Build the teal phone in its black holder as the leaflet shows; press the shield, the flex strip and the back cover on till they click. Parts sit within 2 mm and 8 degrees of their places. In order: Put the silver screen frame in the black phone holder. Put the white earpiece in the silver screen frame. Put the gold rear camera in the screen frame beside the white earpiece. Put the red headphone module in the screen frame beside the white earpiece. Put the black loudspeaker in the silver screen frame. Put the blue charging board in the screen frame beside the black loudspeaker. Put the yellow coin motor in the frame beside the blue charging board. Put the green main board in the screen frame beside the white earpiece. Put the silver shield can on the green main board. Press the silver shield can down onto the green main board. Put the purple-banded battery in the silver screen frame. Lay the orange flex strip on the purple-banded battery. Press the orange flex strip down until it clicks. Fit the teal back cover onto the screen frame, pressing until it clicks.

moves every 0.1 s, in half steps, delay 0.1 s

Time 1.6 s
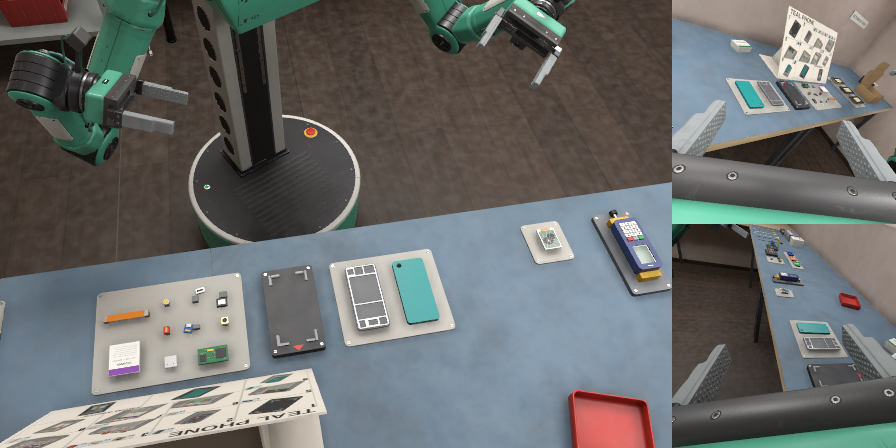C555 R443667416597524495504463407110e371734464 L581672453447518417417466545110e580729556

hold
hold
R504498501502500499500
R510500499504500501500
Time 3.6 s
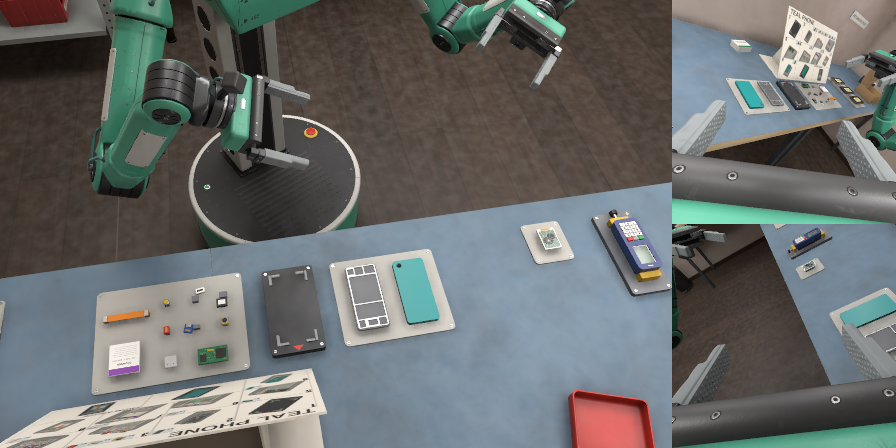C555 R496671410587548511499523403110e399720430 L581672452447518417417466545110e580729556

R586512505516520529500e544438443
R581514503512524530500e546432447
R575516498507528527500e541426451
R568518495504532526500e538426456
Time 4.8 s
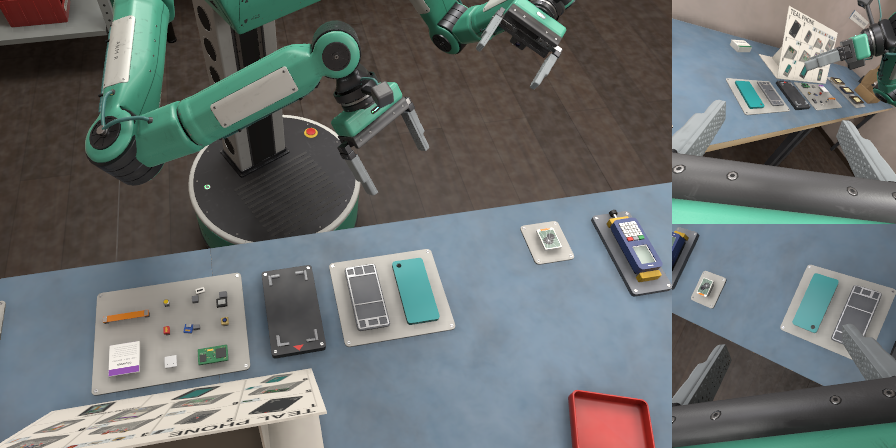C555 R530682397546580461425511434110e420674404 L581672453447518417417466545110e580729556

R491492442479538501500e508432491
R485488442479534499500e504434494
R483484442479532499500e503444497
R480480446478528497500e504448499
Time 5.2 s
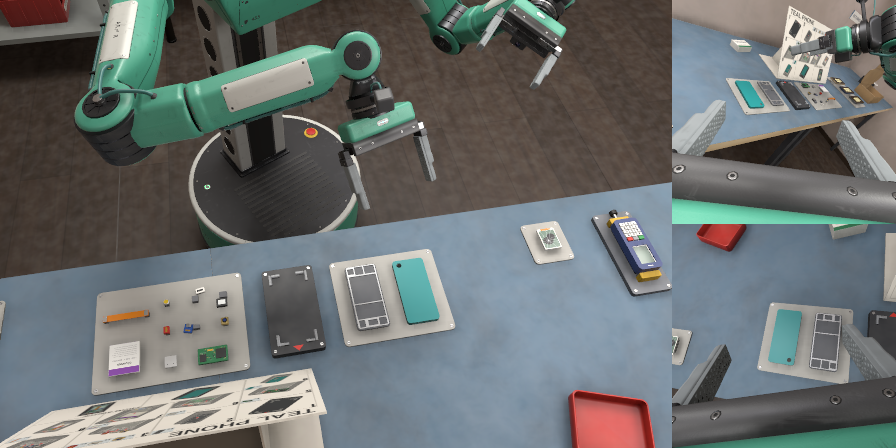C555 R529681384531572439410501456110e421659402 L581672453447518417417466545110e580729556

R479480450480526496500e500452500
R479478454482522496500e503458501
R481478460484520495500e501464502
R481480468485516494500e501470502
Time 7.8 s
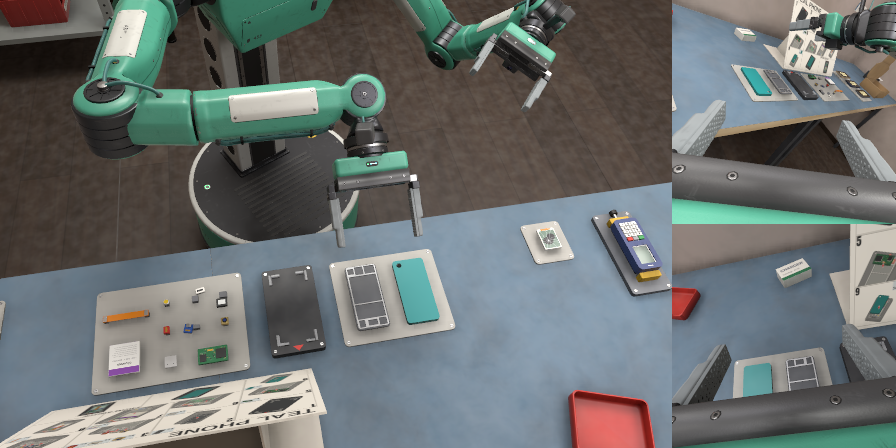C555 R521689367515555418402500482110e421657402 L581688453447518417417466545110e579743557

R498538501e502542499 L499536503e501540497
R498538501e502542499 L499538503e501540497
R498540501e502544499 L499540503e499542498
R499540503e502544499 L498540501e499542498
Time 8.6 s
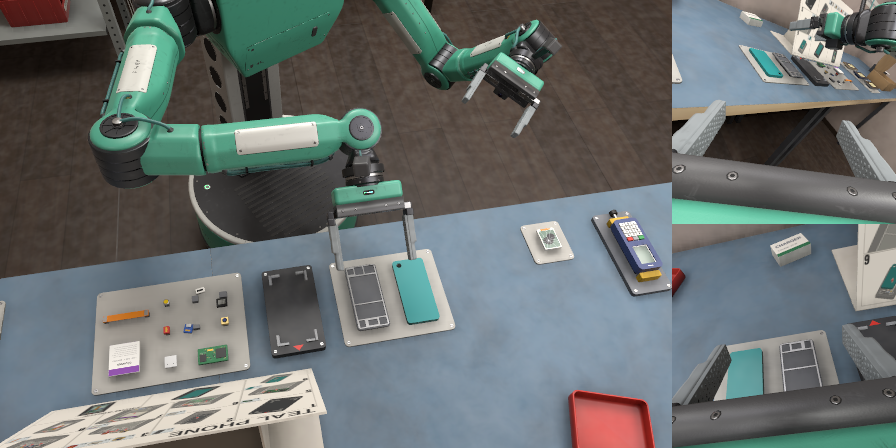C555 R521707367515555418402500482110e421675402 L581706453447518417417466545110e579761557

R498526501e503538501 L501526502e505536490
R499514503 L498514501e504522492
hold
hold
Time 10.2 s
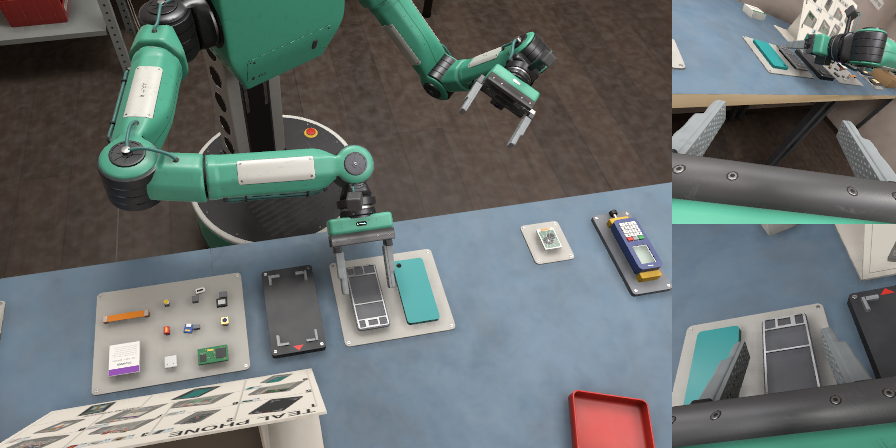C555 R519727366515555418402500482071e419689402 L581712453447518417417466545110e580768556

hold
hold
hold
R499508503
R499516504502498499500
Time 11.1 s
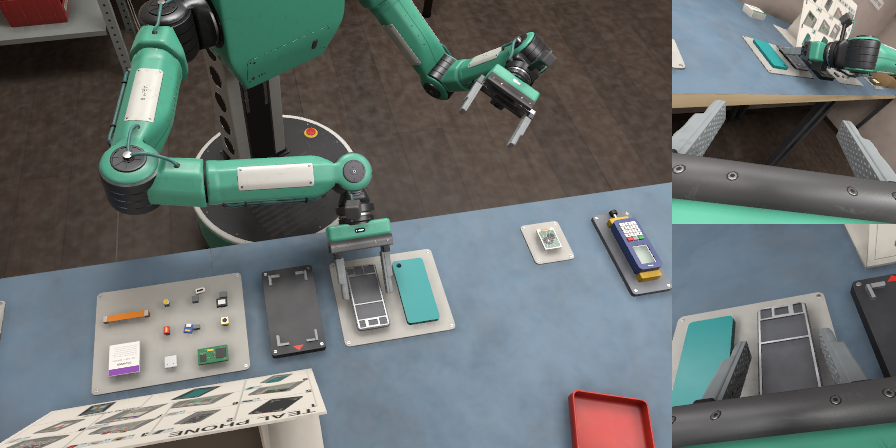C555 R519732366516555418402500481065e419691402 L581712453447518417417466545110e580768556

Re504500501
Le499500498
L499496503
R499498503500500500493
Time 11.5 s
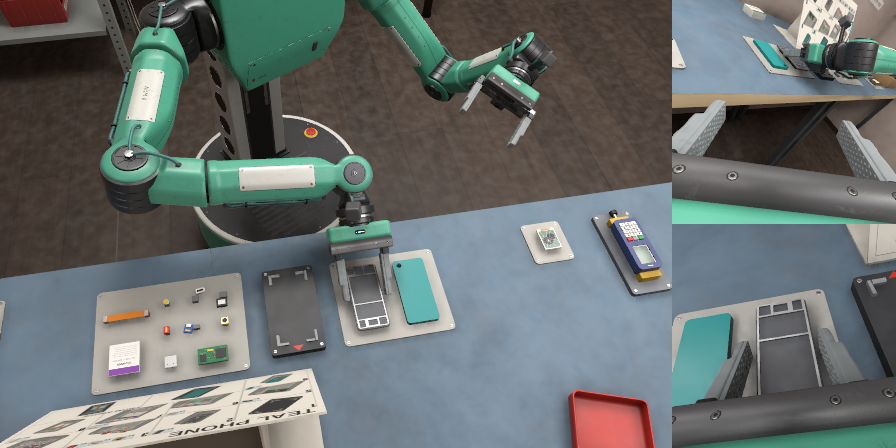C555 R519733366515555418402500481065e419690402 L581712452447518417417466545110e581769556

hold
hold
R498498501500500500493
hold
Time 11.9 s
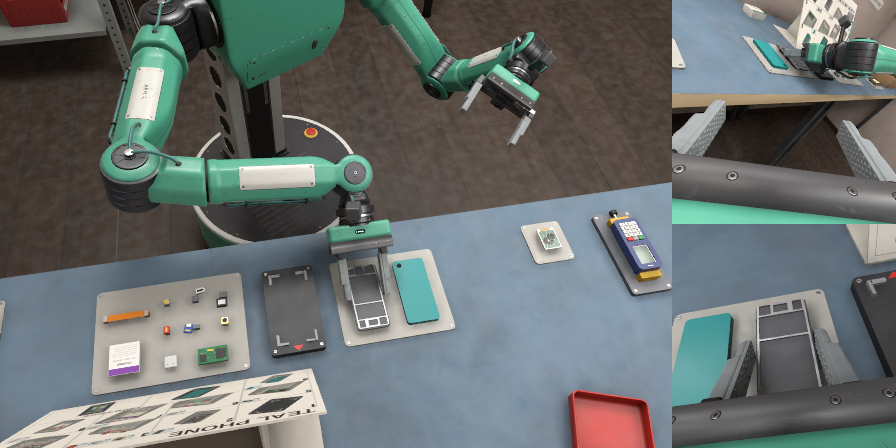C555 R519733366515555418402500481059e419690402 L581712453447518417417466545110e580769556

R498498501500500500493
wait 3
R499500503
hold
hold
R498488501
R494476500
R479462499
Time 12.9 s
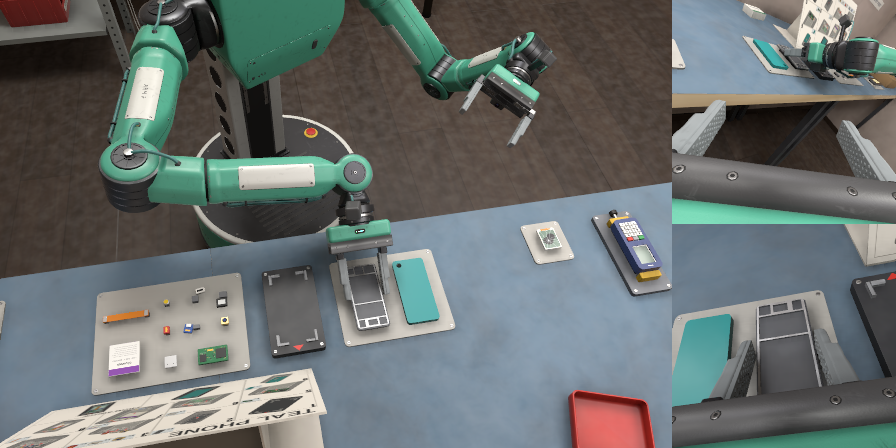C555 R519732366515556418402500481058e419690402 L581712453447518417417466545110e580769556

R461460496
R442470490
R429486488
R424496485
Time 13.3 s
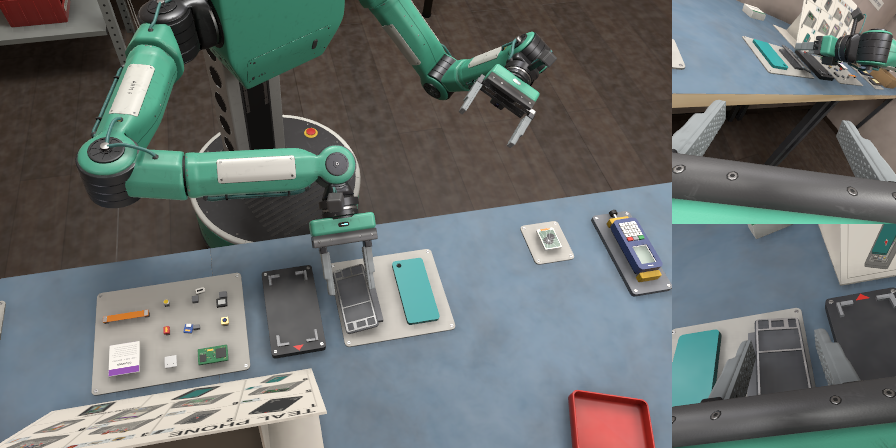C555 R510725365515556418402500481059e411687402 L581712453447518417417466545110e580769556

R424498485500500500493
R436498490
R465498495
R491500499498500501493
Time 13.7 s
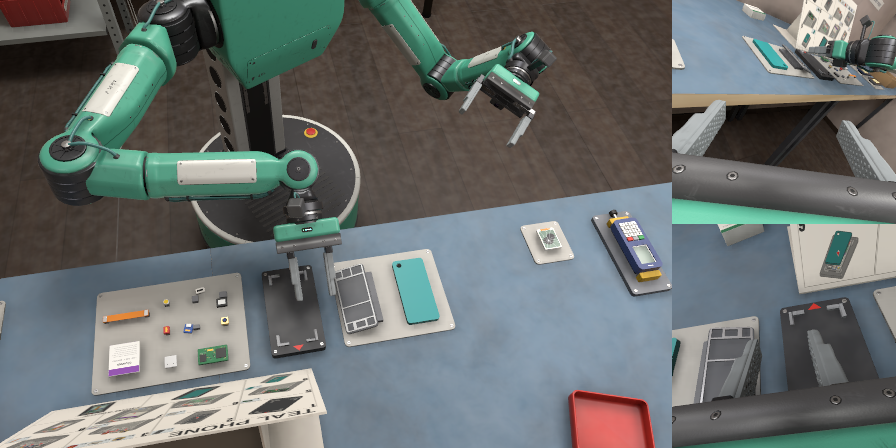C555 R495725362516556418402500481046e395688404 L581712453447518417417466545110e580769556

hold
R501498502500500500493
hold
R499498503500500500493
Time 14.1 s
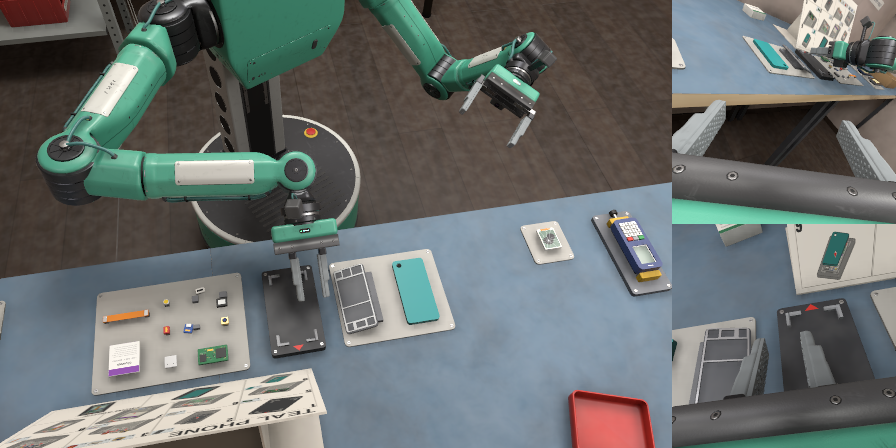C555 R495725362516555418402500481032e394688404 L581712453447518417417466545110e580769556

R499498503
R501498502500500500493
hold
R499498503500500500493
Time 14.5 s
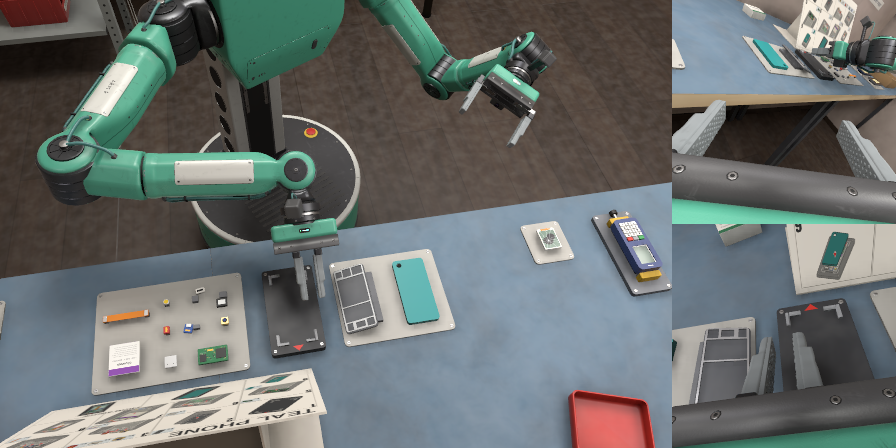C555 R495725362516555418402500481018e394688405 L581712453447518417417466545110e580769556

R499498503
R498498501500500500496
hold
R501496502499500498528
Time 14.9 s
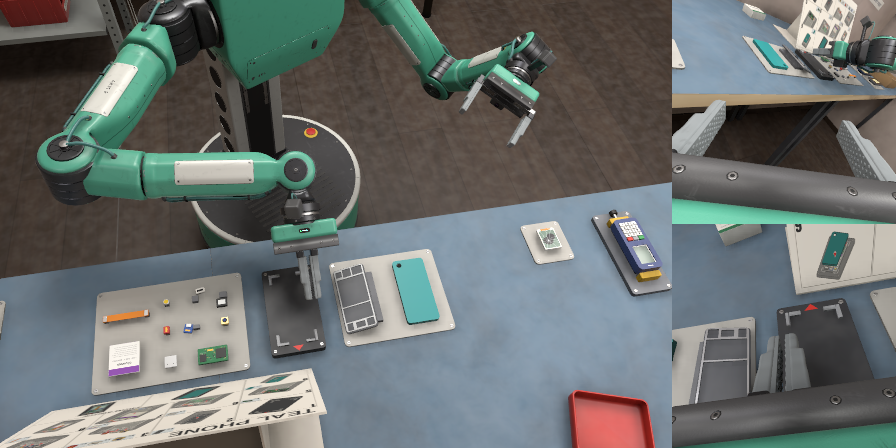C555 R495725362516555418402499481004e394688405 L581712453447518417417466545110e580769556

R506486504
R515480506500500494540
R533486510503500489540
R549498513503500484523
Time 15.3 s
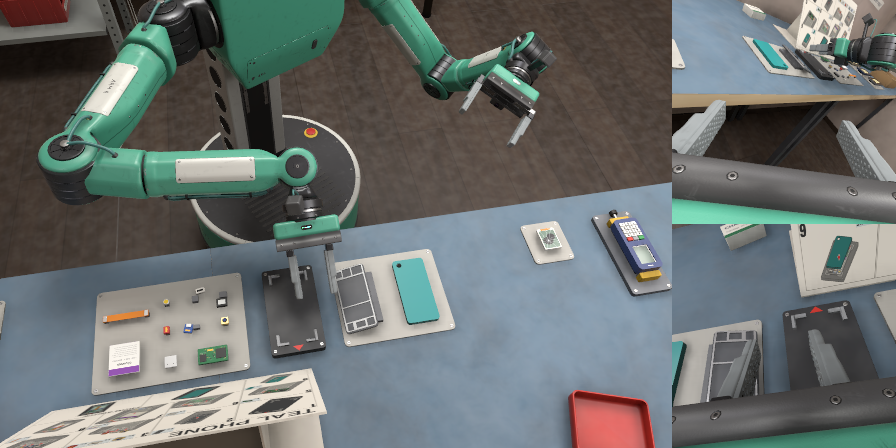C555 R497723362517555418402503481058e395688404 L581712453447518417417466545110e580769556

R558506515504500482500
R557510513504498480500
R546512512502498480500e526510496
R535514511503498482500e518514496
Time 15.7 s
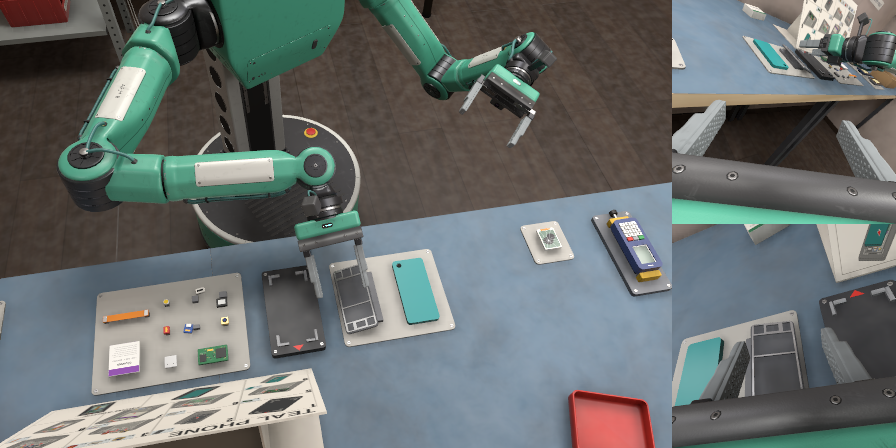C555 R509725365525555420403517481071e402691403 L581712453447518417417466545110e580769556

R519514506502500487500e510516499
R508512504503500489500
R501508502
hold
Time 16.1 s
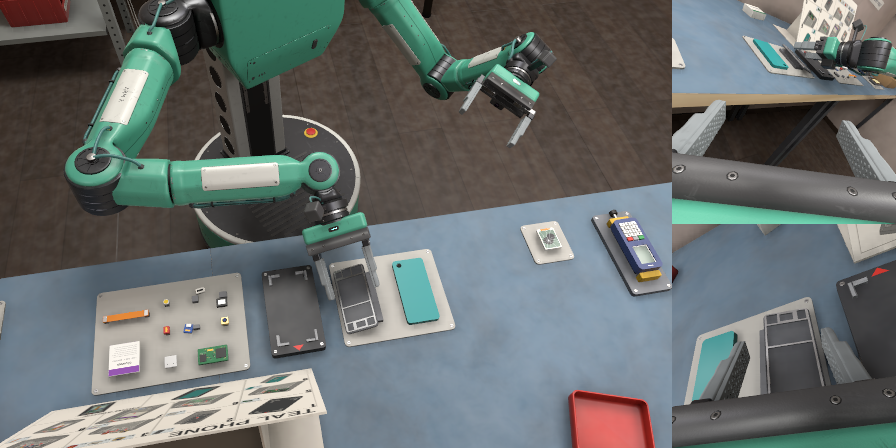C555 R513728366530554421405526481071e404693403 L581712453447518417417466545110e580769556

hold
R501506502
R500516500498500501500
R500518500
R500514500500500500494
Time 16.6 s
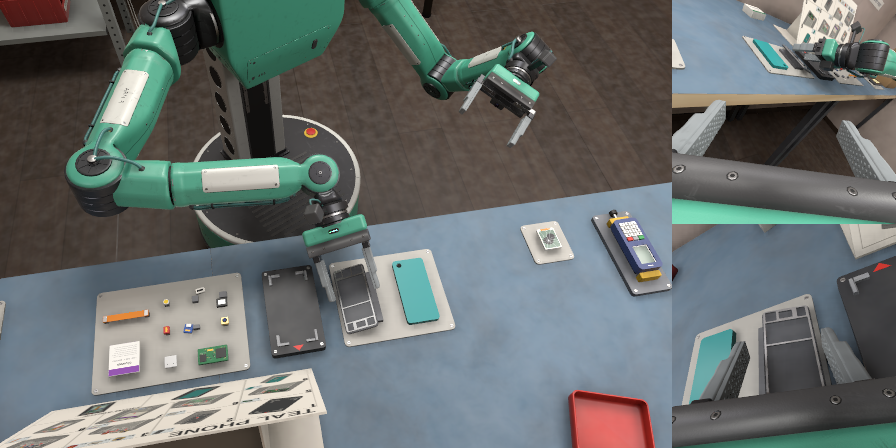C555 R513730366531553421405526481071e404694403 L581712453447518417417466545110e580769556

R499508503
R499504503
hold
hold
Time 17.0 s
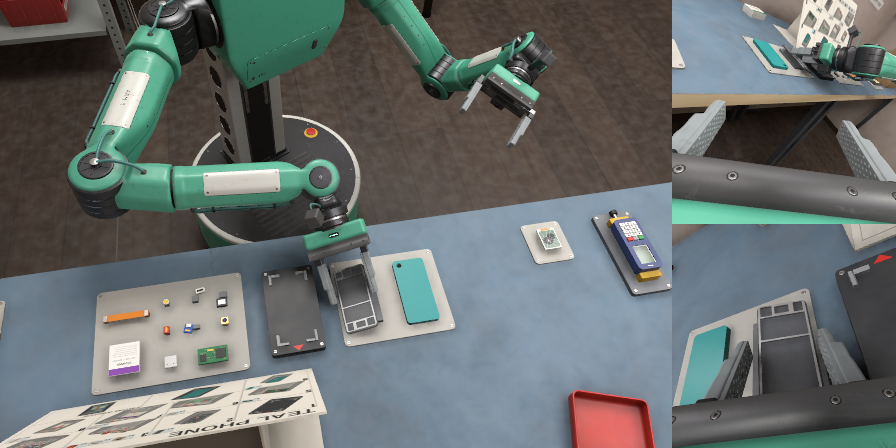C555 R513732366531553421405526481065e404695403 L581712453447518417417466545110e580769556

R498498501500500500493
hold
R498498501500500500493
hold
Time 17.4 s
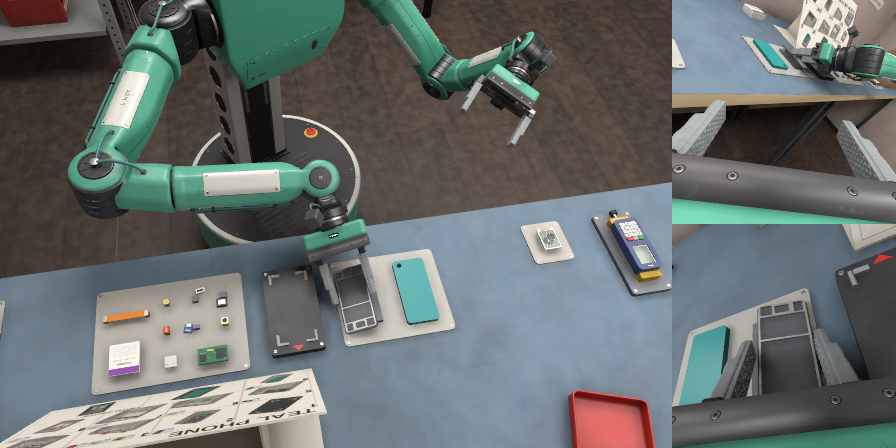C555 R513732366531553421405526481058e404696403 L581712453447518417417466545110e580769556

R501500502500500500493
hold
R499500503500500500493
hold
R499502503
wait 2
R501500502500500500517
hold
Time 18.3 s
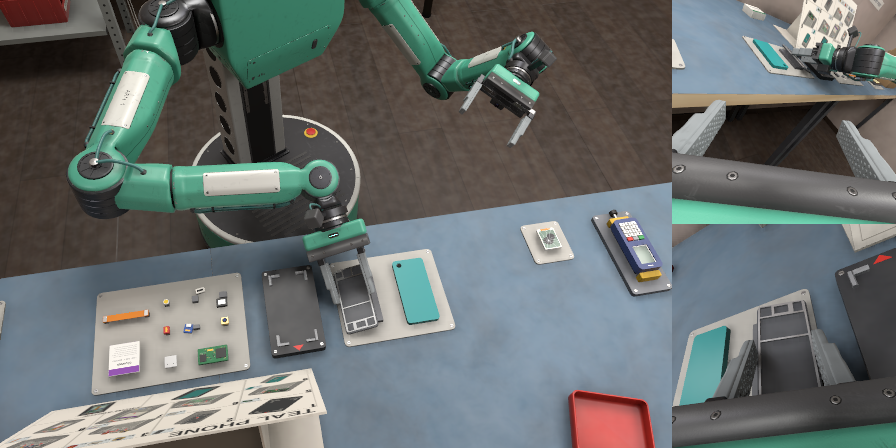C555 R513732366531553421405526481054e404696403 L581712453447518417417466545110e580769556

hold
R498496501
hold
hold
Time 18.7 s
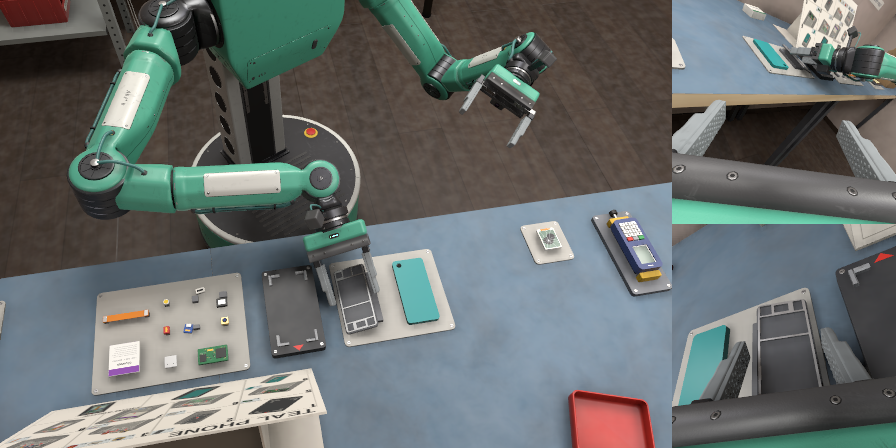C555 R513732366531553421405526481071e404696403 L581712453447518417417466545110e580769556

hold
hold
R499488503
R499480503
R499474503
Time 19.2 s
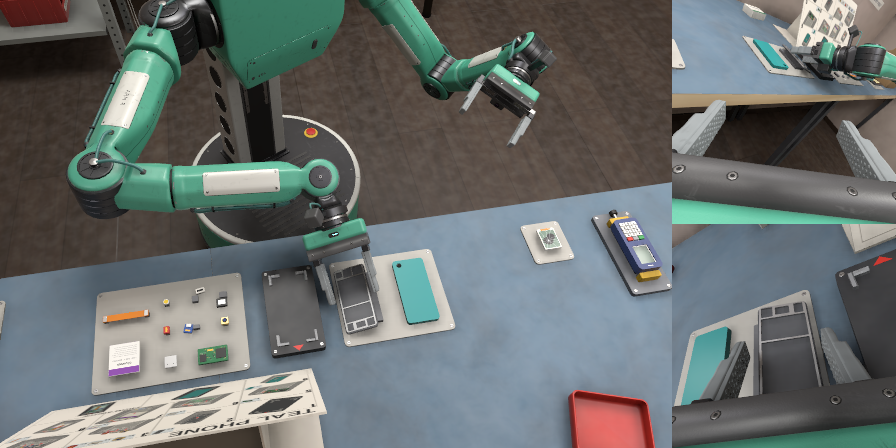C555 R513731366531553421405526481071e404695403 L581712453447518417417466545110e580769556

R499476503
R501484502
hold
hold
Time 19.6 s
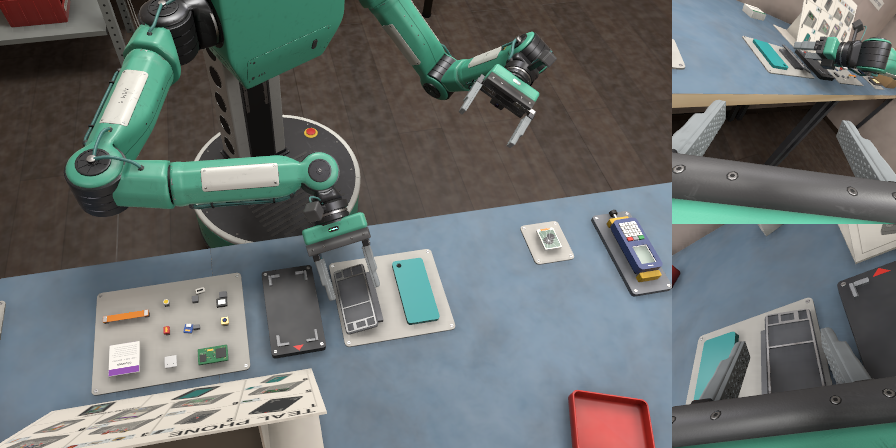C555 R513727366531553421405526481071e404694403 L581712453447518417417466545110e580769556

R498496501
hold
hold
R501510502
R501522502e508506499
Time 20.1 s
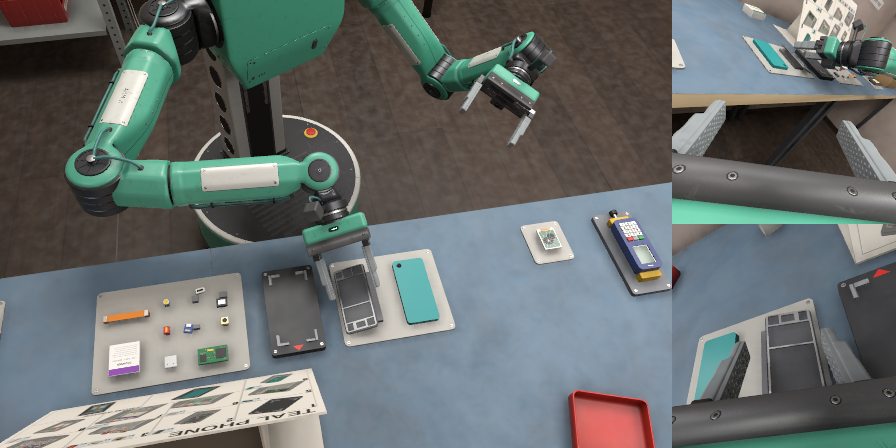C555 R513727366531553421405526481071e404694403 L581712453447518417417466545110e580769556

R498522501500502500500
R498514501500502500494
R499510503
hold
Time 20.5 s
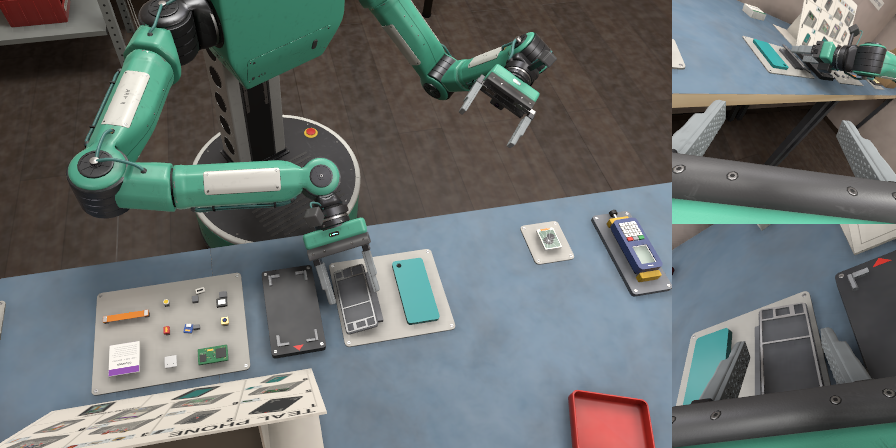C555 R513731365530553421405526482071e405695403 L581712453447518417417466545110e580769556

hold
R498498501500500500493
hold
R498500501500500500493
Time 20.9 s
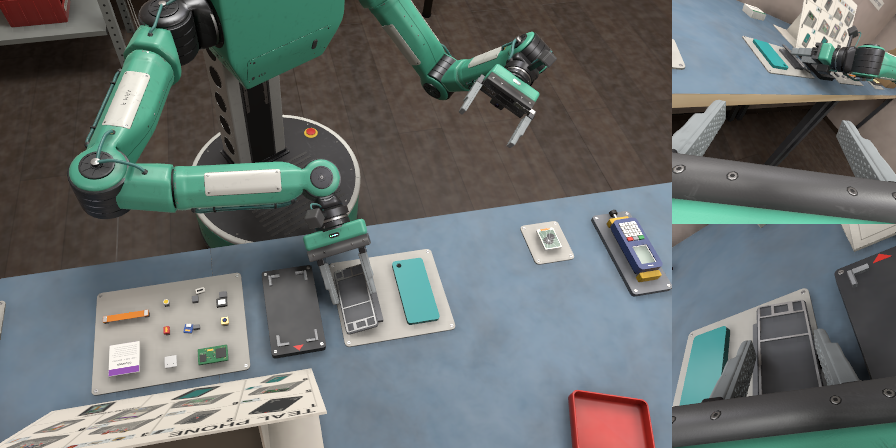C555 R513732366530553421405526482058e405695403 L581712453447518417417466545110e580769556

hold
R499500503500500500493
hold
R499500503500500500493
hold
R499502503
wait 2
R499500503500500500517
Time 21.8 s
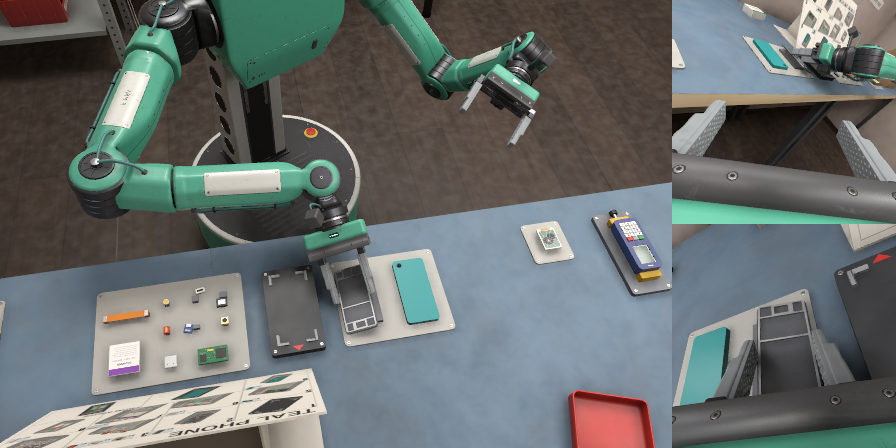C555 R513732366530553421405527482054e405696403 L581712453447518417417466545110e580769556

hold
R500498500
hold
hold
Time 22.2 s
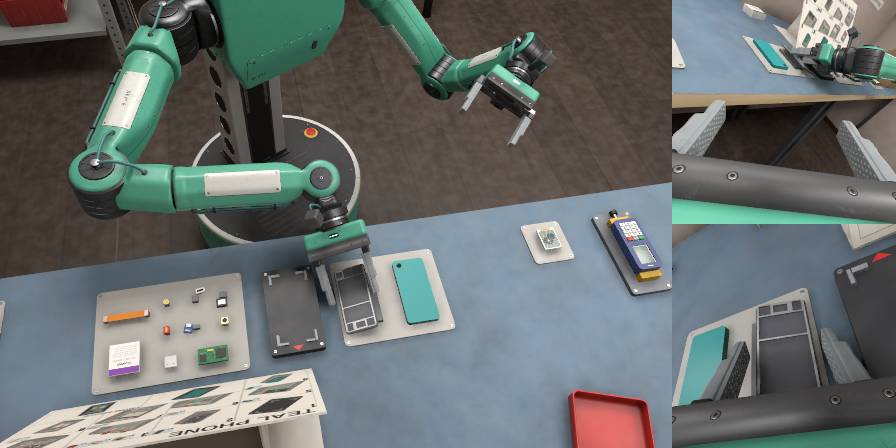C555 R513733365530553421405527482071e405696403 L581712453447518417417466545110e580769556

hold
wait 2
R499488503
R499478503
R499474503
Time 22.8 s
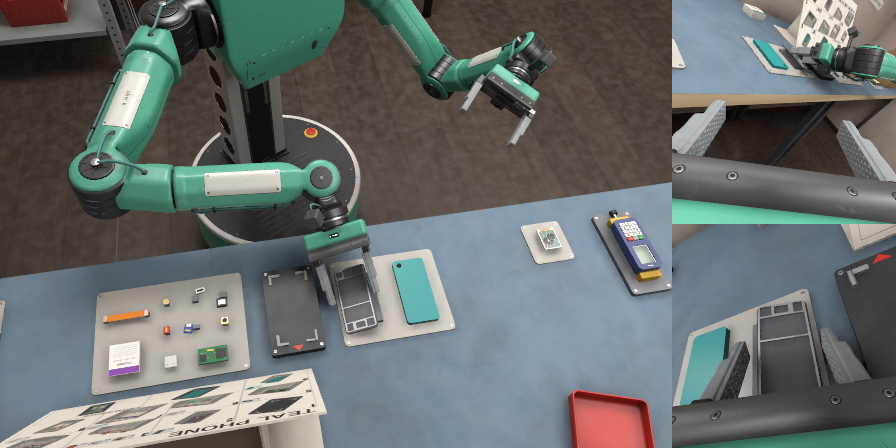C555 R513732365530553421405527482071e405695403 L581712453447518417417466545110e580769556

R499476503
hold
R500492500
hold
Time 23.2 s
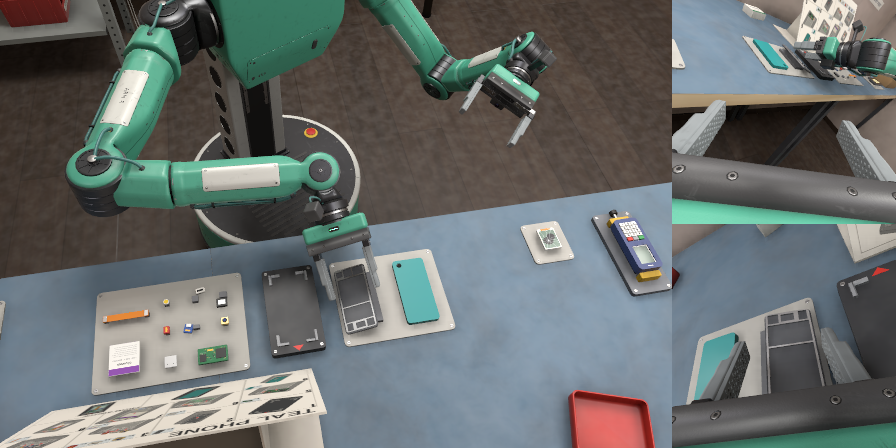C555 R513727366530553421405527482071e404694403 L581712453447518417417466545110e580769556

hold
R499498503
hold
R499500503
R499510503502500499500
R499520503
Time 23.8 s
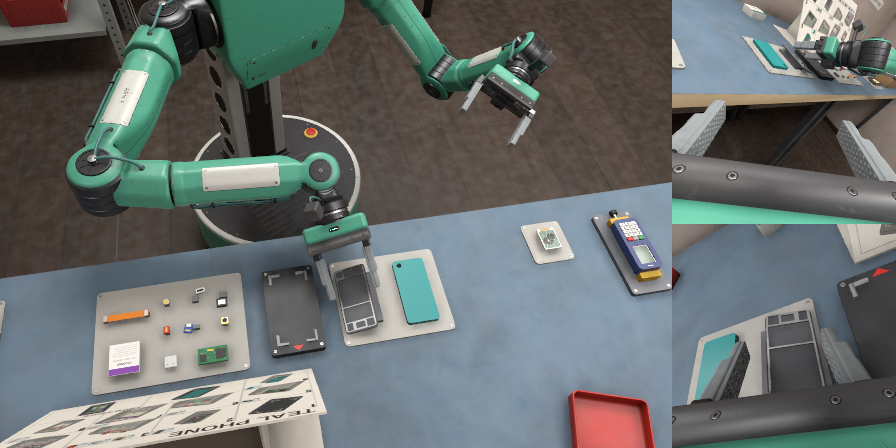C555 R513727366530553421405527482071e404694403 L581712453447518417417466545110e580769556

R500520500
R500516500500500500494
R499508503
R499504503
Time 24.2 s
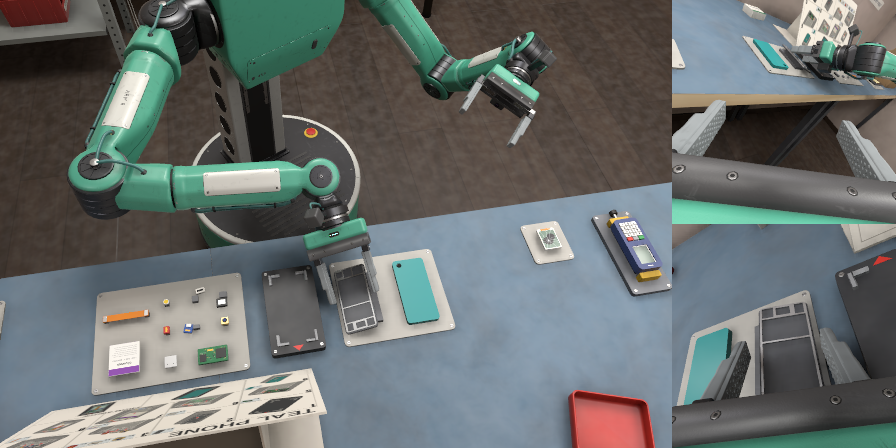C555 R513732365530554421405527482065e405696403 L581712453447518417417466545110e580769556

hold
hold
R498498501500500500493
Re502492499
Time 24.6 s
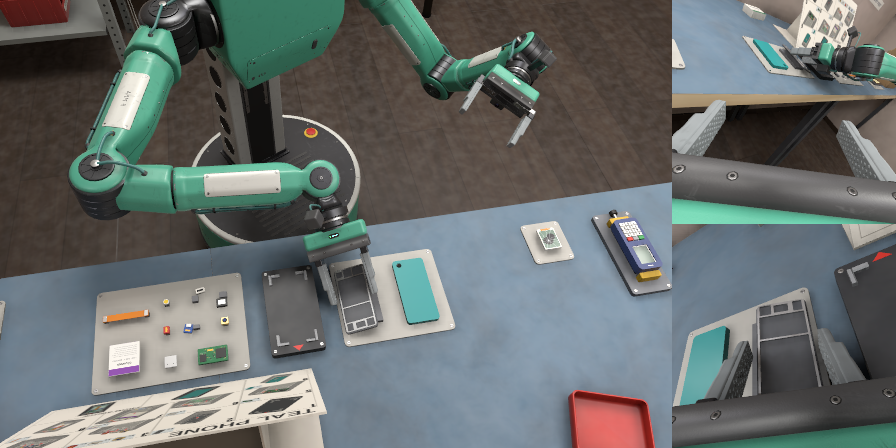C555 R513732366530554421405527482065e405696403 L581712453447518417417466545110e580769556

R499496503500500500493
hold
R501498502500500500493
R500500500
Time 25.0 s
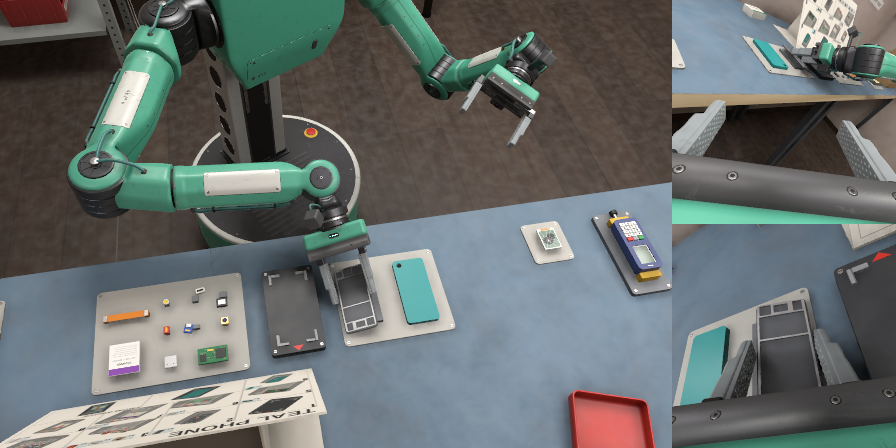C555 R513732366530554421405527482058e405695403 L581712453447518417417466545110e580769556

hold
hold
R496488501499500503500
R492476503499500504500
